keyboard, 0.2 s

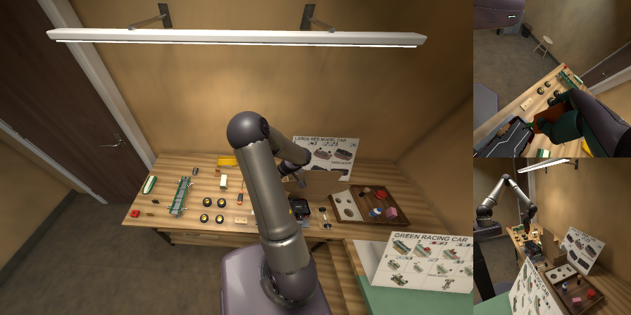R 146 667 399, -1 100 1, -99 0 -16, 22, tips 35 34 121, 23 71 125, -1 72 126, -12 63 120, -28 88 110. Base. Camera 925, 0 73 68, 100 0 0

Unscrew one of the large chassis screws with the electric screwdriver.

> x8 middle 0 -2 0
